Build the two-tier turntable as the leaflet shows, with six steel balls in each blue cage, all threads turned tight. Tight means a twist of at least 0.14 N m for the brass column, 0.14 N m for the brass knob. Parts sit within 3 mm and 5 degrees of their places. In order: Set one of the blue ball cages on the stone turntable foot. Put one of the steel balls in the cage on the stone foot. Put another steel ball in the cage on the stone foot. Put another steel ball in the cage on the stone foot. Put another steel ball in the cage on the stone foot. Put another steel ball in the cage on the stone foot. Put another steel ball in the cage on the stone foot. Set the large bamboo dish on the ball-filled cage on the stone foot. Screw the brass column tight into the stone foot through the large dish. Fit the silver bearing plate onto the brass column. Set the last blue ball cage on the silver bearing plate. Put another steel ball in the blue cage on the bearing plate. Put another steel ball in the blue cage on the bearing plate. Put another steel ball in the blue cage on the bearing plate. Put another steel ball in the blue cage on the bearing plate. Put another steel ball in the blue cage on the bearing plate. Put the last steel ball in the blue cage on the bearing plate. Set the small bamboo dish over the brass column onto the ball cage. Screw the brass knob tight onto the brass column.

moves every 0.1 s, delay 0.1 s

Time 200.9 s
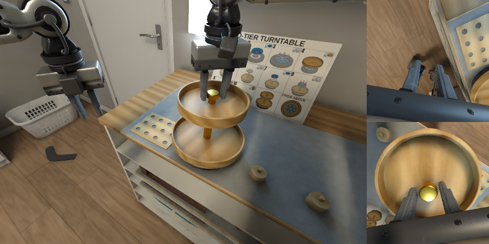C541 R520559335500600500410500456040e581503296 L442570331500600500594500534027e393517278

R500500500500446500500e502507503
R500500500499446500500
R500500500500446500500
R500501500500445500500
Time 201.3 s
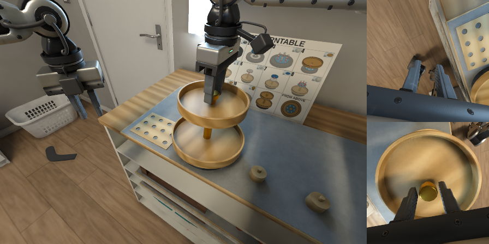C541 R520559335500600500460500409040e582507297 L442570331500600500594500534027e393517278

R500500500500445500500
R500500500500446500500e501506502
R500500500500446500500
R500500500500445500500
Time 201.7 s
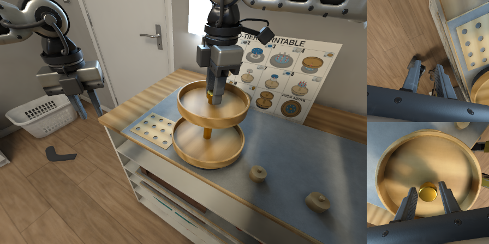C541 R520559335500600500538500407040e582510299 L442570331500600500594500534027e393517278

R500500500499445500500
R500500500499449500500
R500500500500468500500
hold
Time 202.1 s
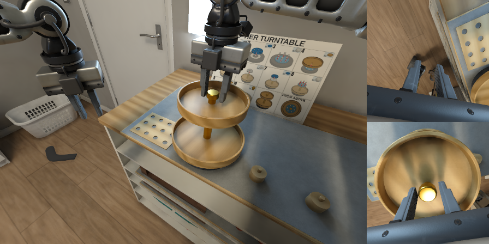C541 R520559335500600500588500453040e582514300 L442570331500600500594500534027e393517278

R500500500500498500500
R500500500500500500483
hold
hold
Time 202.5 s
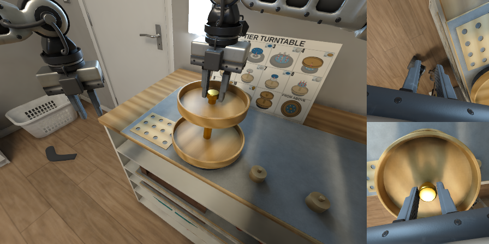C541 R520559335500600500588500453031e582514300 L442570331500600500594500534027e393517278

hold
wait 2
R501500500500522500500e499493498
R500500500500545500500
R500500500500555500500
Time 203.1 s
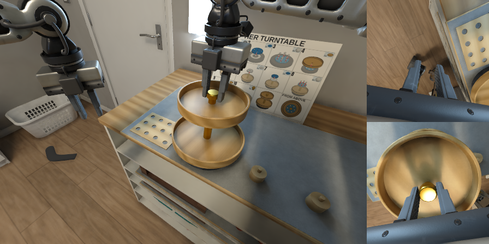C541 R520559335500600500569500428031e582512299 L442570331500600500594500534027e393517278

R500500500500555500500
R500500500500554500500
R500500500500555500500e499490496
R500500500500555500500
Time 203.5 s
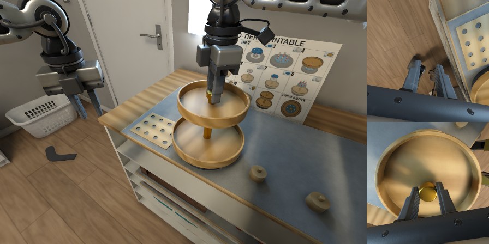C541 R520559335500600500496500400031e582508298 L442570331500600500594500534027e393517278

R500500500500555500500
R500500500500555500500
R500500500500555499500e497489496
R500500501500554499500
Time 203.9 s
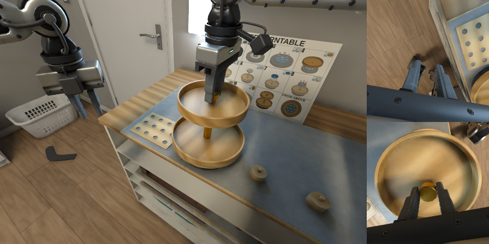C541 R520559335500600500425500434031e581505297 L442570331500600500594500534027e393517278

R500500501500554500500
R501499501500555500500
R501499501500555500500e496488495
R501499501500555499500
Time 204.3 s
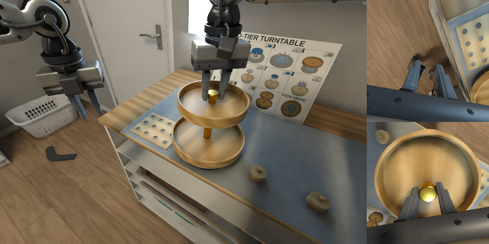C541 R520559335500600499400500508031e580501295 L442570331500600500594500534027e393517278

R501499501500555499500
R501499501500556499500
R501499500500553500500
R500500500500484500500
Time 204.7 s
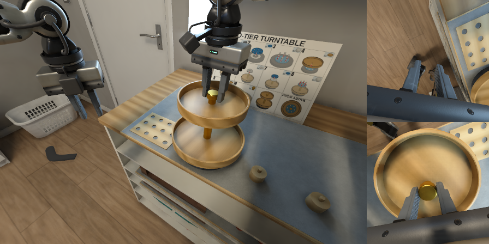C541 R520559335500600499435500576032e578497293 L442570331500600500594500534027e393517278

hold
hold
hold
hold
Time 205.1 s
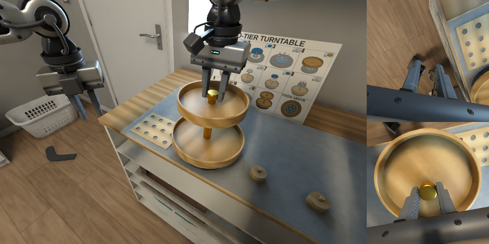C541 R520559335500600499414500551031e579499294 L442570331500600500594500534027e393517278

R500500500500501500500
R500500500500508500500
R500500500500516500500
R500500500500520500500
